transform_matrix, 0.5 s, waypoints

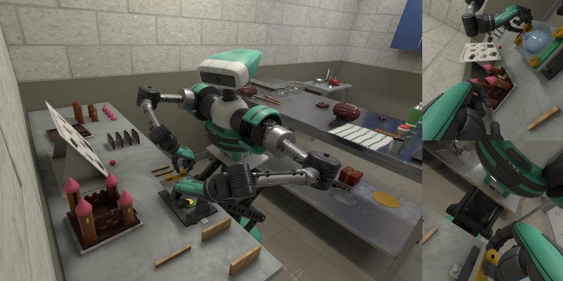R 337 60 93, 1 -3 -100, -100 1 -1, 20, tips 17 32 123, 24 64 125, 7 70 126, -9 41 60, -21 40 55. L 518 365 187, 39 -13 -91, -4 99 -16, 16, tips 17 -26 107, 17 -69 108, 6 -44 74, -10 -40 66, -21 -39 60. Base. Camera 770 788 658, -55 -70 -45, -80 59 7
right matrix: -0.014 -1.000 0.010 0.337 -0.999 0.013 -0.032 0.060 0.032 -0.011 -0.999 0.093; gripper: 0.020; thumb: 0.017 0.032 0.123; index: 0.024 0.064 0.125; middle: 0.007 0.070 0.126; ring: -0.009 0.041 0.060; little: -0.021 0.040 0.055
left matrix: -0.918 -0.044 0.394 0.518 -0.104 0.986 -0.133 0.365 -0.383 -0.163 -0.909 0.187; gripper: 0.016; thumb: 0.017 -0.026 0.107; index: 0.017 -0.069 0.108; middle: 0.006 -0.044 0.074; ring: -0.010 -0.040 0.066; little: -0.021 -0.039 0.060
base: 0.000 0.000 0.000

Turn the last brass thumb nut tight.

right matrix: -0.880 -0.475 0.011 0.338 -0.476 0.879 -0.024 0.061 0.002 -0.026 -1.000 0.090; gripper: 0.006; thumb: 0.016 0.042 0.120; index: 0.022 0.057 0.123; middle: 0.006 0.057 0.121; ring: -0.010 0.042 0.056; little: -0.021 0.040 0.052
left matrix: -0.918 -0.044 0.394 0.519 -0.104 0.986 -0.133 0.366 -0.383 -0.163 -0.909 0.187; thumb: 0.017 -0.025 0.107; little: -0.021 -0.039 0.059
